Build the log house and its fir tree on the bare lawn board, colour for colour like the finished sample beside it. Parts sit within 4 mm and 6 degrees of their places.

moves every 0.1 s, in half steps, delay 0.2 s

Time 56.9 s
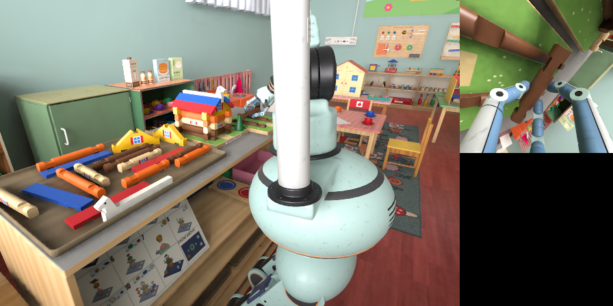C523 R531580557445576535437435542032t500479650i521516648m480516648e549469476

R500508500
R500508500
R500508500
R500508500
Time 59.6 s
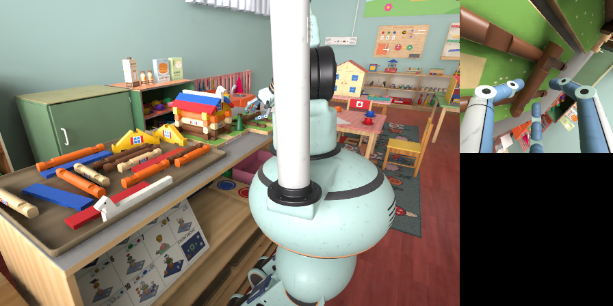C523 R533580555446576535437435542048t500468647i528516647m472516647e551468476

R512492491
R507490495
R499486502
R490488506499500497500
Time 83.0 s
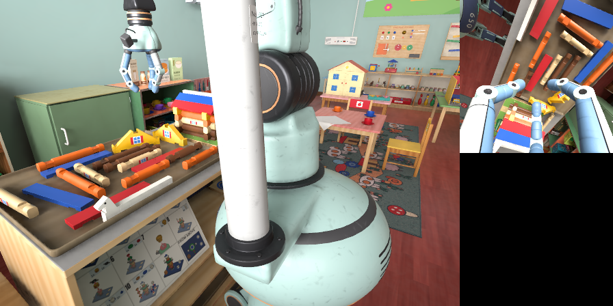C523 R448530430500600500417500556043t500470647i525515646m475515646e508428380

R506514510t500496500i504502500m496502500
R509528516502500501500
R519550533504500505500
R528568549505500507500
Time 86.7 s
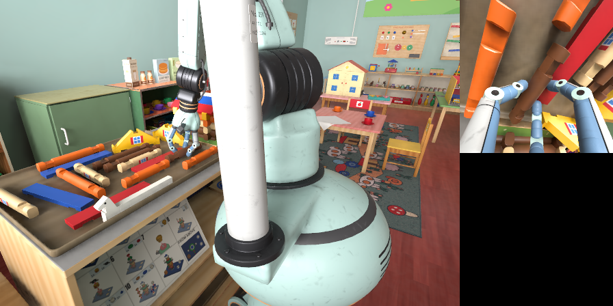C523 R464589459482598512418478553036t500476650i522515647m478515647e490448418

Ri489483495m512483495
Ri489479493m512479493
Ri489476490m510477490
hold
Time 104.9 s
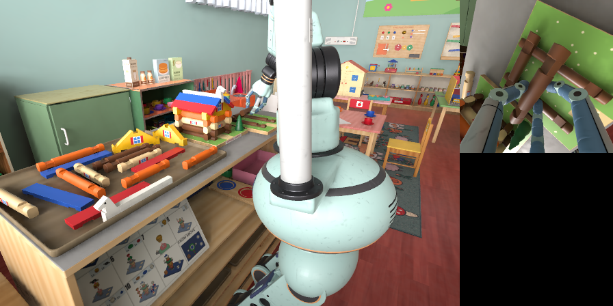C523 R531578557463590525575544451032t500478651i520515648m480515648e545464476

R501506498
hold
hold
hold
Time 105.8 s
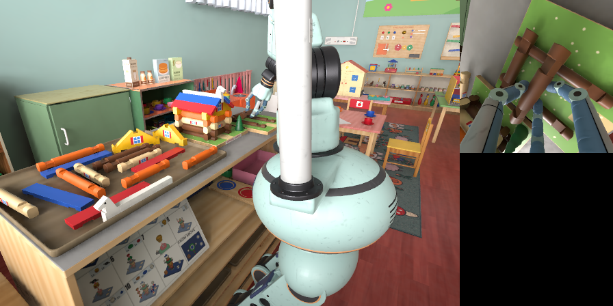C523 R531580556463590525575544451032t500478651i520515648m480515648e545465477

R500508500
R500508500
R500508500
R500508500
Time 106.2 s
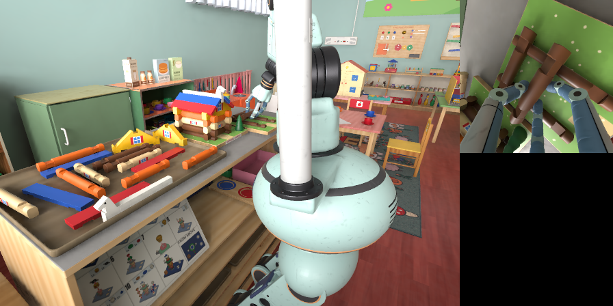C523 R531582556463590525575544451032t500478651i520515648m480515648e545466478

R501508498
R501508498
R500504500500502500500
hold
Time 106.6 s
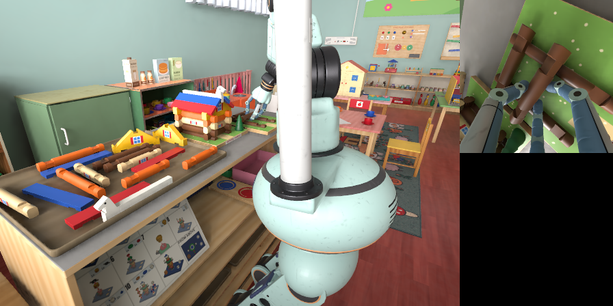C523 R531584556463590525575544451032t500477651i520515648m480515648e545467479

hold
Rt500505497i500498499m500498499
R502502501t500499500i499500500m501500500
Rt500498500i502501500m498501500
Rt500497500i504501500m496501500
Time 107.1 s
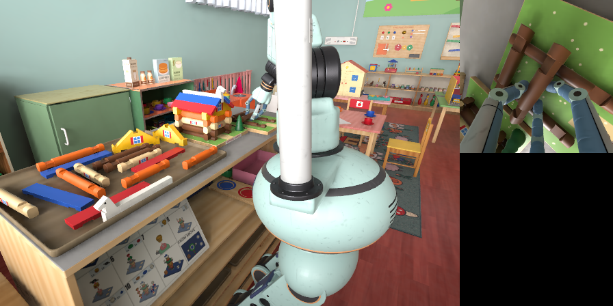C523 R531584556463590525575544451034t500476651i520515648m480516648e545467479

Rt500489497i509503499m491503499
R500500500t500487495i514505498m485505498
Rt500493496i509503499m491503499
Rt500500498i504500499m495501500
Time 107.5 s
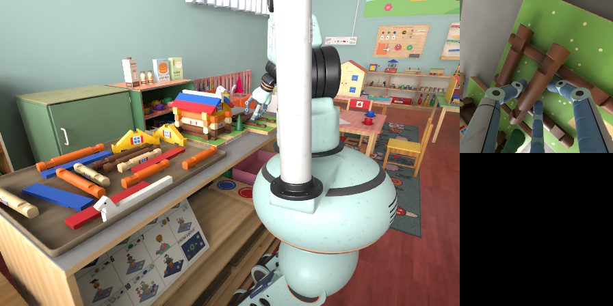C523 R532584556463590525575544451046t500469650i525517648m475518647e545467479

Rt500504500i499498500m501498500
R501500498t500504500i495497500m505496500
R504498497i496497500
R505496496i497498500
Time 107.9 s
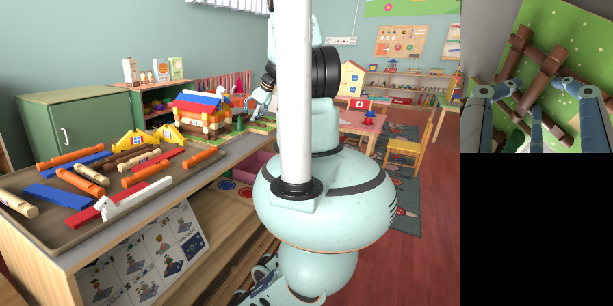C523 R532584556463590525575544451056t500466647i531518647m468519647e545467479

R505494496
R506492497
R507492495
R507490495
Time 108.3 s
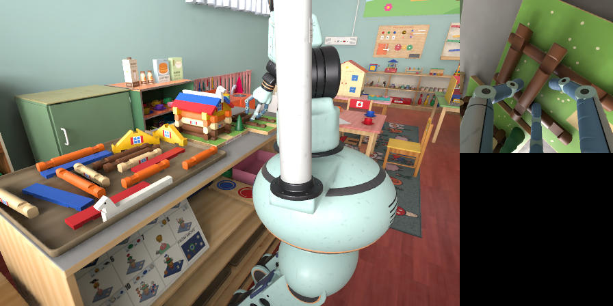C523 R533583555463590525575544451048t500468647i528516647m472516647e546466478

R507490495
R507490495
R510488494
R511488492
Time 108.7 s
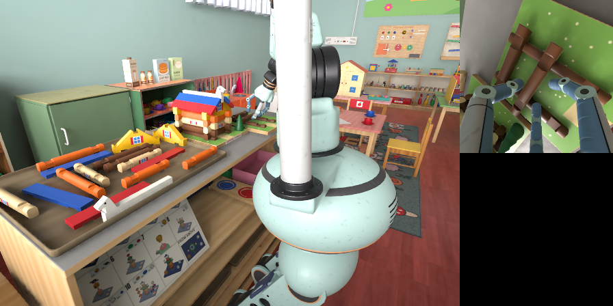C523 R534581554463590525575544451048t500468647i528516647m472516647e546464476

R506486497
R499484502
R493486505497498496500
R490492506494500490500
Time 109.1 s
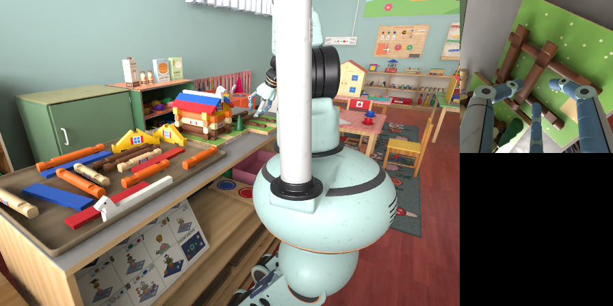C523 R536577553463590525575544451048t500468647i528516647m472516647e547462475

R490498506488500484500
R491500504483498477500
R494500503481500472500
R494498503481500472500
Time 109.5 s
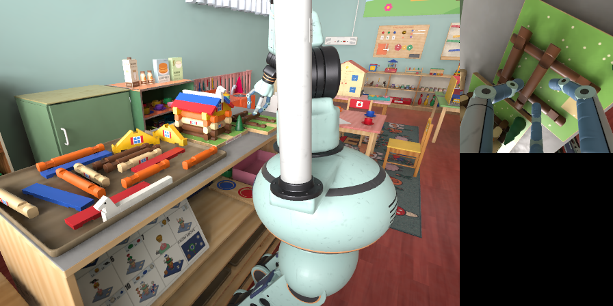C523 R534576554472594519579534448048t500468647i528516647m472516647e543463476

R494498503481500472500
R495500504481500472500
R495504504485500478500
R495508504492500489500
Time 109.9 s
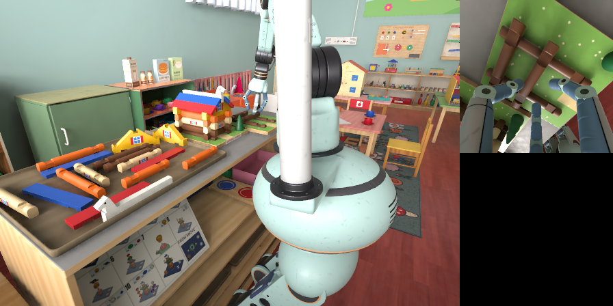C523 R534576555493600505583509445048t500468647i528516647m472516646e537468478

R495508504
R497506501
R498504499
hold
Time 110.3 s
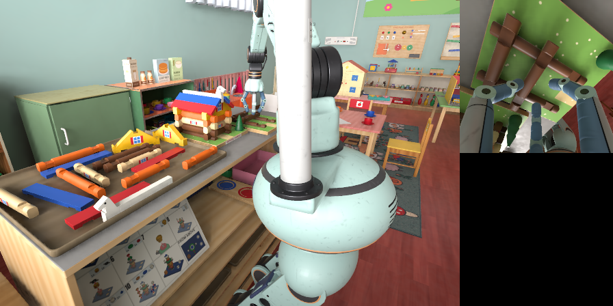C523 R533578555500600500584499445048t500468647i528516647m472516646e535471480

hold
hold
R493510505t500498500i502501500m498501500
R488520509
R492526507
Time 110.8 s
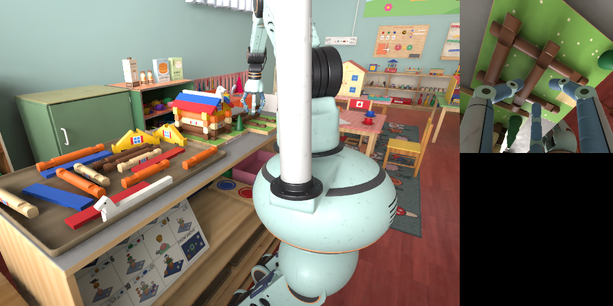C523 R533578555500600500584500445048t500468647i528516647m472516646e535472481

R496526503502502501500
R500522500
R501518498
R500510500
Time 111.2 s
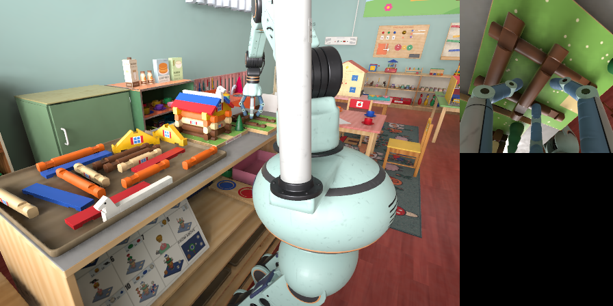C523 R531584557500600500583500445052t500466647i530517647m470517647e534475483

hold
hold
hold
Rt500516501i490494500m510494500
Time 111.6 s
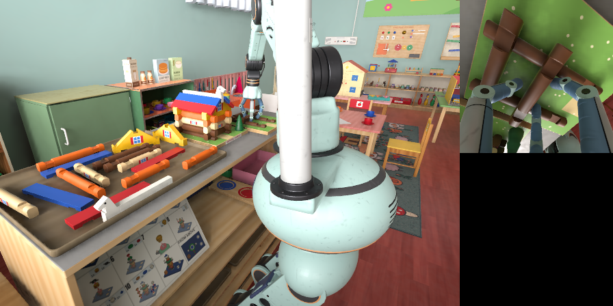C523 R531585557500600501583500444052t500466647i530517647m470517647e534476483

Rt500515502
Rt500516501
Rt500515498
Rt500521495i495497499m505497499
Rt500523493i494494498m506494499
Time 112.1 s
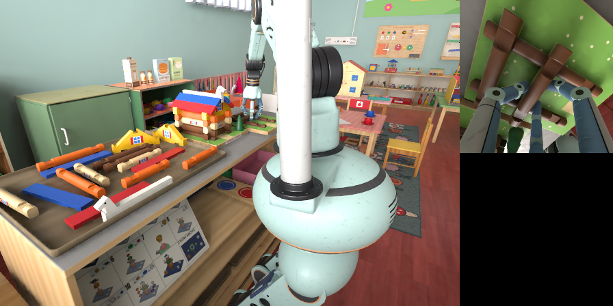C523 R531585557500600501583500444032t500479650i522513647m478513647e534476483

Rt500526489i493490496m507490497
Rt500530484i492484494m508484495
Rt500532479i492479492m509479492
Rt500531480i491476492m510476491
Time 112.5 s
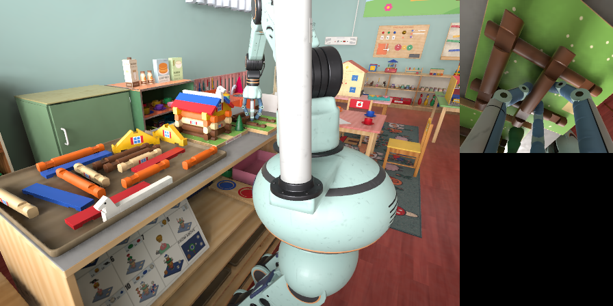C523 R531585557500600501583501444030t500486650i521518648m479518648e534476483

hold
hold
R500490500t500508495i499490498m502490498
R501478498t500512492i498485497m502486497
R511466492t500516489i497481495m503482495
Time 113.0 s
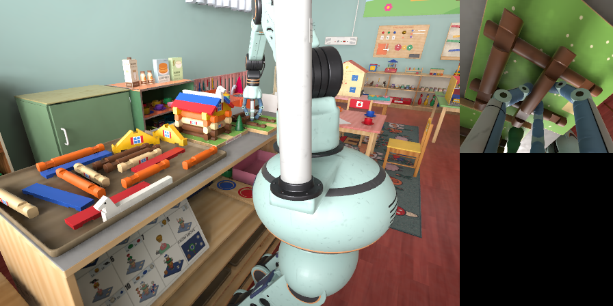C523 R531585556500600500583500444029t500485649i521517647m479517648e534475483

R527460483498498499500t500522486i496479494m504479493
R550466466t500530481i494478493m506478492
R565480455i493479492m507479492
R557504462500498500500
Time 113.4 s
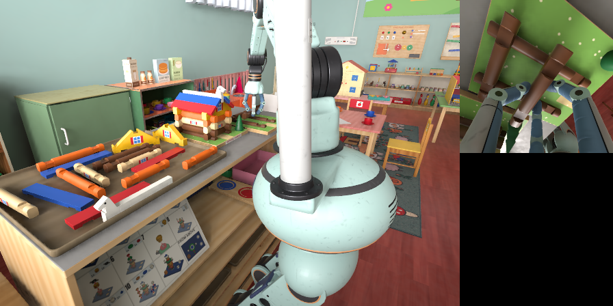C523 R535578554500600500584500445029t500480649i521512647m479512646e537468479

R537522477
R517528489
R504522497t500518496i500500501m499500502
R499514497t500519496i501500502m497500503
